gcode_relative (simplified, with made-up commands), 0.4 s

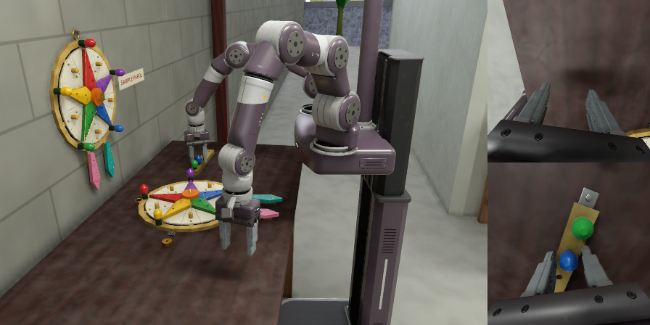R 528 -276 37, 0 0 -100, 93 37 0, 42. L 317 431 94, 0 0 -100, 93 -36 0, 58. Base. Camera 254 1251 642, 5 -93 -37, -100 -5 -2

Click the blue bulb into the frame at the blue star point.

T1 G91 G1 X0.2 Y-0.5 Z-0.7 A0.5 B0.1 C0.0 S18.6
